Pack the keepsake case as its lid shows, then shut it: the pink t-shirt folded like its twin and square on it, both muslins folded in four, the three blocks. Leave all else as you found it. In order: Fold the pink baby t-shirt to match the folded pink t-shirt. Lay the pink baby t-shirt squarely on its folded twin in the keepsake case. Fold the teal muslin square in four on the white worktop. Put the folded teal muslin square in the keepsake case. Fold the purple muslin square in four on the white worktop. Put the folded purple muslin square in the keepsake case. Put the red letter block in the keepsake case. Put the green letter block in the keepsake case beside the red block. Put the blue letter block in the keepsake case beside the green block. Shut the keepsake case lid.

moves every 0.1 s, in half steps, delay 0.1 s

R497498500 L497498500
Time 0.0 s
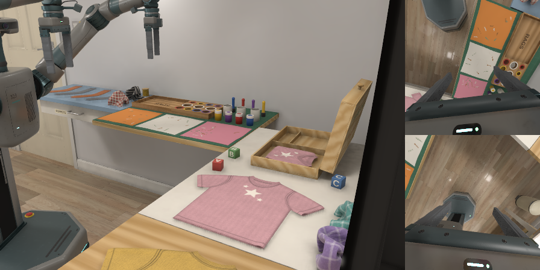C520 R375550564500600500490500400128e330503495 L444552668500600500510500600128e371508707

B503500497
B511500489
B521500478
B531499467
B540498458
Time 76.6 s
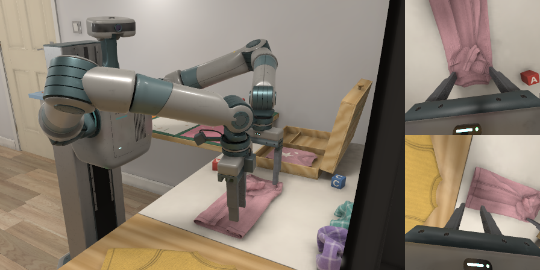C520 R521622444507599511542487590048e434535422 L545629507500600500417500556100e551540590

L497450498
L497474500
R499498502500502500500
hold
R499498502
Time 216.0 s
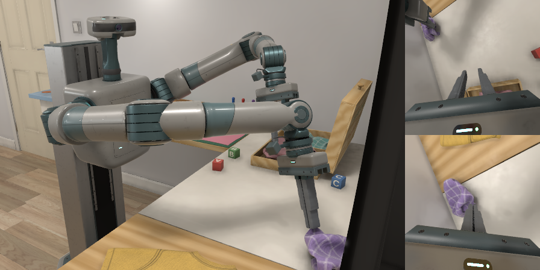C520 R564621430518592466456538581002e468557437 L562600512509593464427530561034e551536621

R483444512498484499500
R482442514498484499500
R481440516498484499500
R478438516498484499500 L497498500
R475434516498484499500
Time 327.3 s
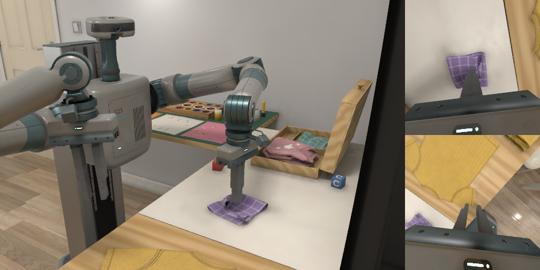C520 R442595417507600496400507502024e362563407 L523631469500600500433500426000e540554552

L487520500
L485508504
L478500506
L474496508
L470496510
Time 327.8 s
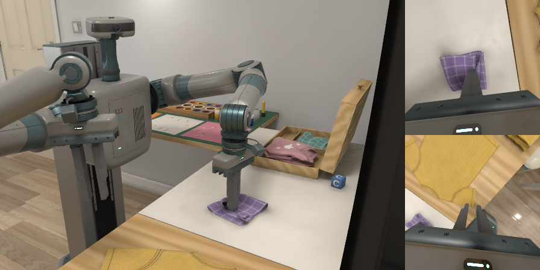C520 R442595417507600496400507502024e361563407 L519635469500600500433500426000e540555551

L469496512
L466496512
L467496510
L466496509
L464496511
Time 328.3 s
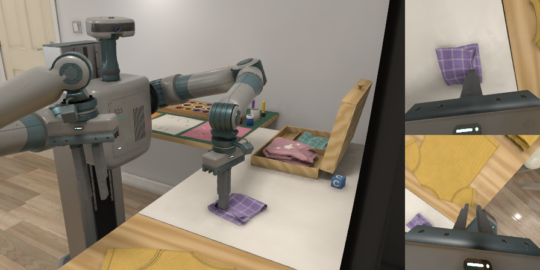C520 R442595417507600496400507502024e362563407 L513634471500600500433500426000e539553551

L462496511
L462496511e490488493
L463496510
L466494509
L472494507
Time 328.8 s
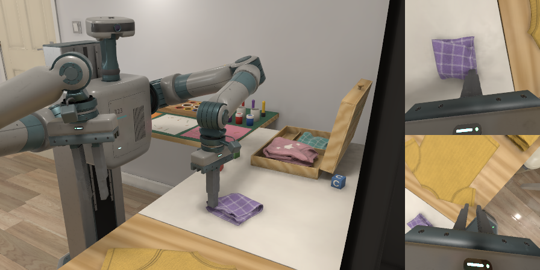C520 R442595417507600496400507502024e362563407 L505634473500600500433500426000e537550550

L481490506
L489478504
L495464504
L500452503
L508450503500500500520
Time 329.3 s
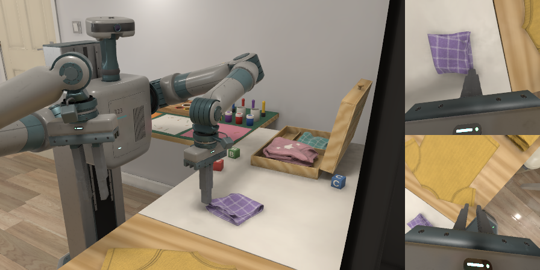C520 R442595417507600496400507502024e362563407 L501630473500600500433500426000e536547550

L522454507499500502500
L541462508497500500530
L569466514496500502500
L590472517496500502510
L600478523
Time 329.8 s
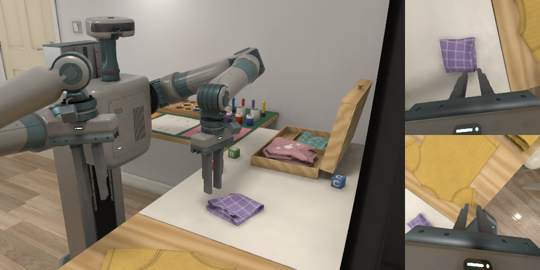C520 R442595417507600496400507502024e362563407 L510621475499600498433498426040e540545557

L601486525496500502506
L593496532495500504500
L581504535494500505500
L552506527
hold
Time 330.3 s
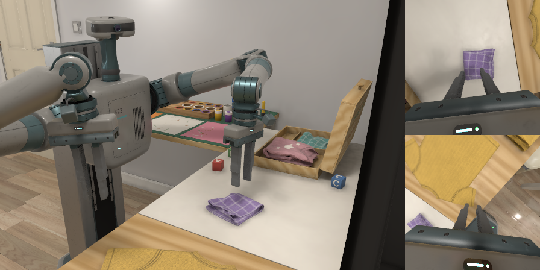C520 R442595417507600496400507502024e361563407 L530620480496600495433494426046e548549569

hold
hold
hold
L500502503
L497518500499504502500
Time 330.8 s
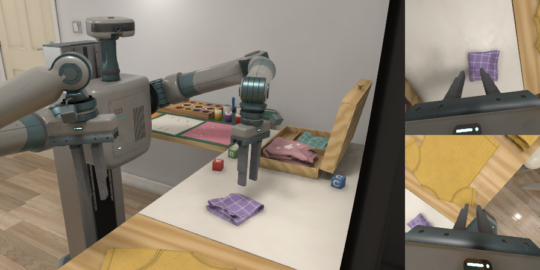C520 R442595417507600496400507502024e361563407 L532620481496600495433493426046e548549569

L491536498499508502503
L488550496499512502500
L488552496499512502500
L492544497
L496536499499504502500
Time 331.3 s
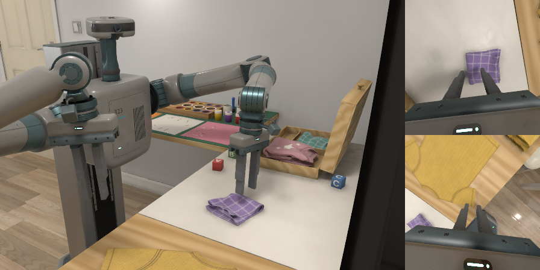C520 R442595417507600496400507502024e361563407 L530629480494600495429492430049e549555567

L499530502
L499528502
L500528503
L499524502498500499492
L497516500
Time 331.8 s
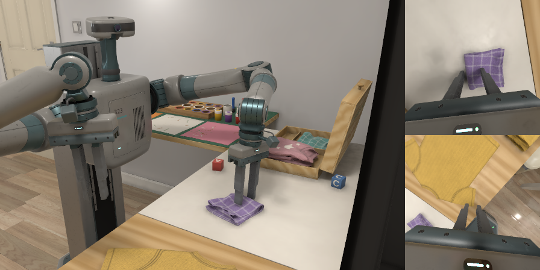C520 R442595417507600496400507502024e361563407 L530636480494600494428491431049e550559567

L496506499497500500494
L494500498
L494498498498500503493
L492498497
L495498496499500502493
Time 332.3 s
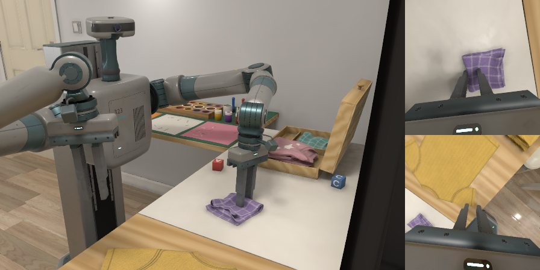C520 R442595417507600496400507502024e361563407 L529637479493599493428490431028e550560567

L494498495499500502500
L492498497499500502493
L492498497498500503500
L492498497496500502493
L495498496496500502493
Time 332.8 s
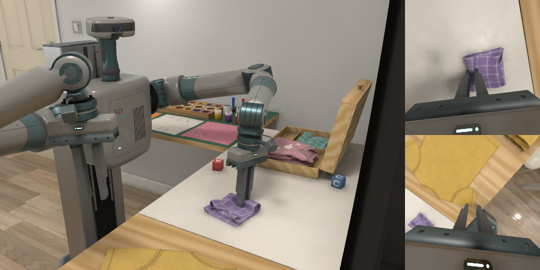C520 R442595417507600496400507502024e361563407 L528637478492599492428488431010e550560567

L494504498
L492504497499500502500
L492504497499500502500
hold
hold
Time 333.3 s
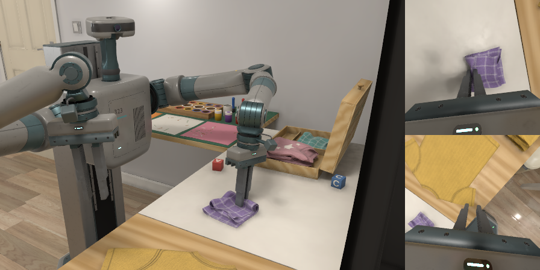C520 R442595417507600496400507502024e361563407 L527636477490599490428486432008e550561567

L497504500
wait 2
L496498499
L494490498
L492480497
L491470496
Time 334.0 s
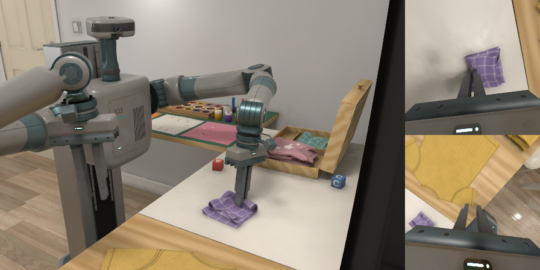C520 R442595417507600496400507502024e361563407 L526635476490599490428486432006e550560566

L492462497
L492456497e489472492
L495448496500498500500
L495438496501496498500
L494430498504494498500
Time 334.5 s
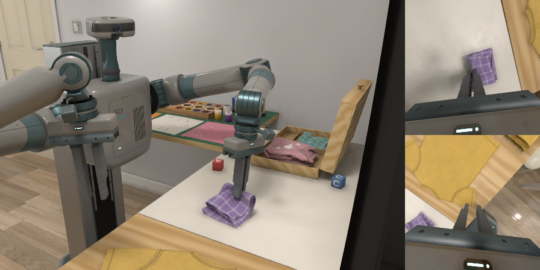C520 R442595417507600496400507502024e361563407 L525626475491599490429487431006e547554565

L492422497504494498500
L492422497504494498500
L496426499502494497500
L503436510501484496500
L510442520500474493500
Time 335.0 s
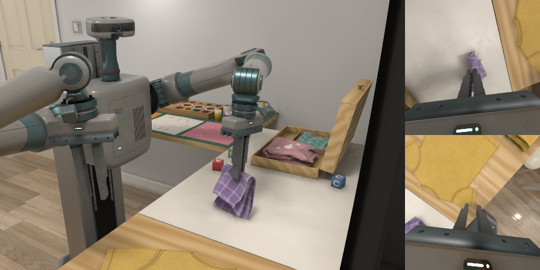C520 R442595417507600496400507502024e362563407 L524610474493599492433490427006e543544563

L522448537499466492500
L533450552500464490500
L547452568500462490500
L553456580500462490500
L558460586499462492500
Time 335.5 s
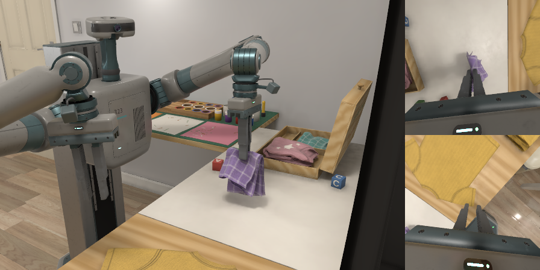C520 R442595417507600496400507502024e362563407 L531599485503600491454494411006e544535575

L562464591499464492500
L562472591500464490500
L561478588500464490500e506476579
L561484586497462490500
L561486583492462491500
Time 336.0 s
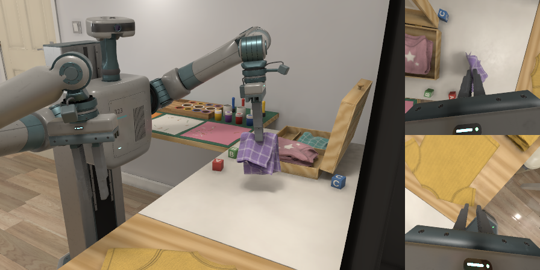C520 R442595417507600496400507502024e361563407 L545594504512599492480494402006e546529594

L562490584490462493500
L565490586489462492500
L569492589489462492500
L570492590489462492500
L570494590490464493500e499508589
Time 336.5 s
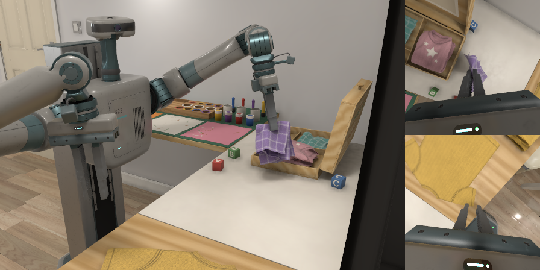C520 R442595417507600496400507502024e361563407 L560592522521597488508486401006e548530615

L573494590490464493500
L573494590490462493500
L575496591489462492500
L575496591489462492500
L576498589489464492500e491522576
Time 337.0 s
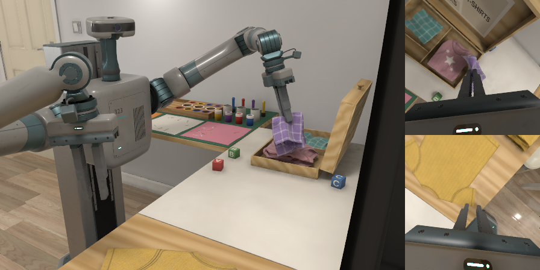C520 R442595417507600496400507502024e361563407 L576591541529595487534477409006e547533634

L576498589486466495500
L577500590484470495500
L581502593482472494500
L584506595480474493500
L585508593481474496500e484548578
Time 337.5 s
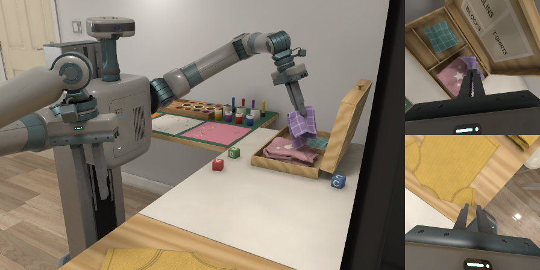C520 R442595417507600496400507502024e361564407 L593592560536592483553465422006e544542652

L583510592481476496500e482546571
L581510585481476496500e482544564
L577514580482474494500e484544555
L570514573482474494500e485538546
L563516562482476494500
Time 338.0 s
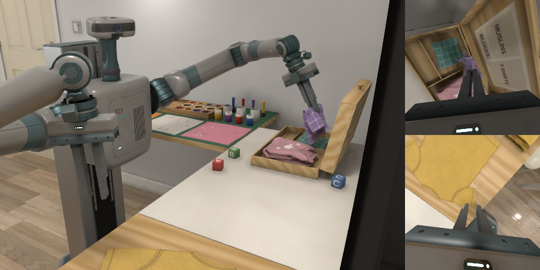C520 R442595417507600496400507502024e361564407 L611595578543588478565453439006e541551666

L554516551484480495500
L548520543485486496500
L544522535488490499500
L540526530488492499500
L534530525488494499500
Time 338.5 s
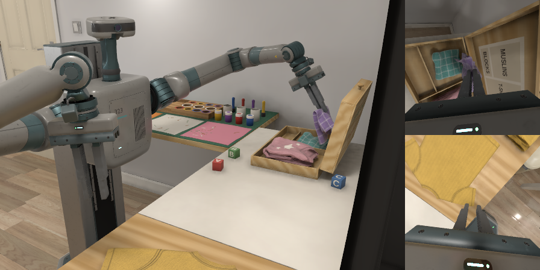C520 R442595417507600496400507502024e361563407 L622600588546584473570447452006e539558672

L528530519490494497500
L519520512
L508510506
hold
hold
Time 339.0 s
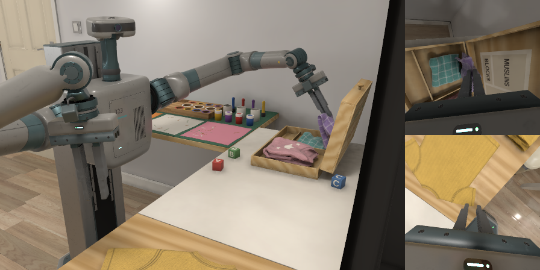C520 R442595417507600496400507502024e361563407 L626604590548583471570444457006e539561673

hold
L499498502
hold
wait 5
L496508502498500499500
L494518505
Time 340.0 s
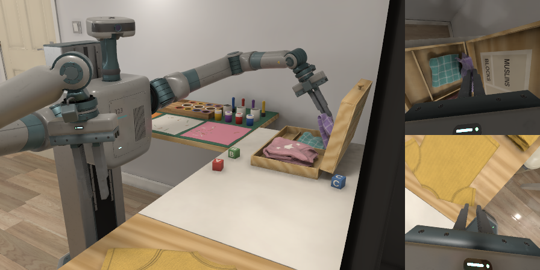C520 R442595417507600496400507502024e361563407 L626604590548583471570444457006e539561674

L491526506
L490526507497500498500
L487524508
L486522509496500495500
L483520510496500495500
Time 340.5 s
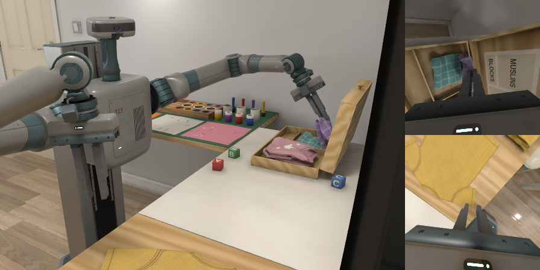C520 R442595417507600496400507502024e361563407 L625610592549582470570442458006e537565677

L482520511496500495500
L479520512498500496500
L479518512498500496500
L476516512498500496500
L475514514
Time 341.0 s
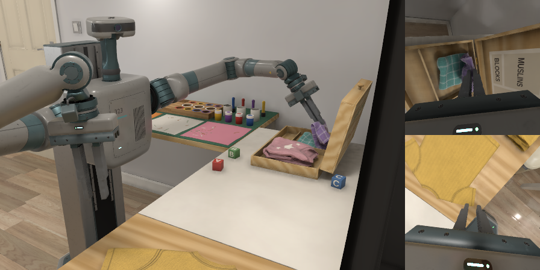C520 R442595417507600496400507502024e361563407 L621615594552579468567439459006e533569683

L475516516497500498500
L476516515497500498500
L476518515
L476518512498500499500
L478520513500500497500
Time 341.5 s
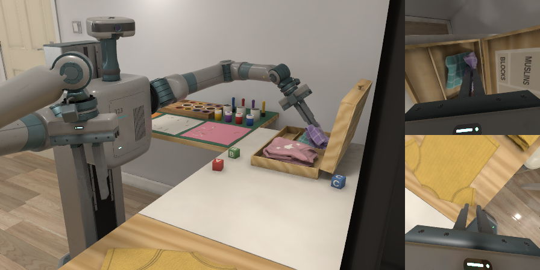C520 R442595417507600496400507502024e361563407 L616618597554578467566437460006e528574688

L479520512
L479520512
L482520511498500499500
L482520511
L483520510
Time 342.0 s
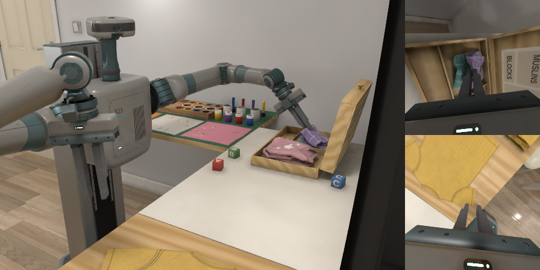C520 R442595417507600496400507502024e362563407 L612623599555577467566436460006e525577691

L484518511
L484516508
L488512506
hold
hold
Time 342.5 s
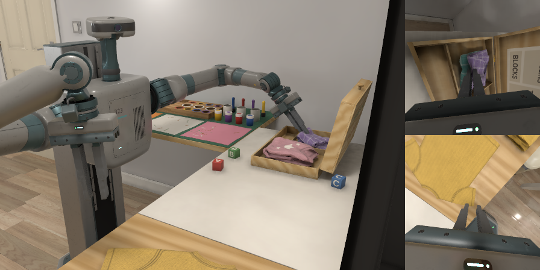C520 R442595417507600496400507502024e362563407 L609627601555576466565436460006e523579693

hold
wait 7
L497496500500500500512
hold
hold
hold
